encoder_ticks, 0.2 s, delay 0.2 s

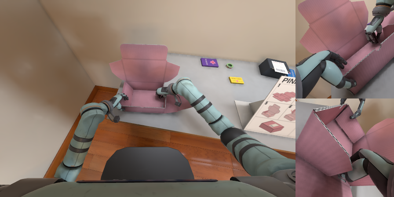R joints 31 26 -29 96 71 -75 -16, 486 -82 15, 18 0 -98, 32 95 6, 0, tips 11 30 104, 17 39 105, 7 40 105. L joints 1 16 -16 130 39 -77 39, 405 122 69, 18 -32 -93, -95 20 -25, 46, tips 13 -9 105, 17 -70 106, 2 -66 105. Torso joints 251. Base. Head 0 52. Camera 122 -1 583, 53 0 -85, -1 -100 0
2398,2343,1720,3142,2855,1190,1861,0,11,30,104,17,39,105,7,40,105,2061,2230,1871,3522,2494,1171,2491,46,13,-9,105,17,-70,106,2,-66,105,251,0,0,2048,2043,2636

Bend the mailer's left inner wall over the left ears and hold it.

2395,2338,1717,3124,2854,1200,1844,1,16,55,93,16,24,95,4,31,99,2119,2324,1870,3483,2679,1201,2374,54,13,-6,105,18,-73,106,4,-74,105,251,0,0,2048,2043,2636
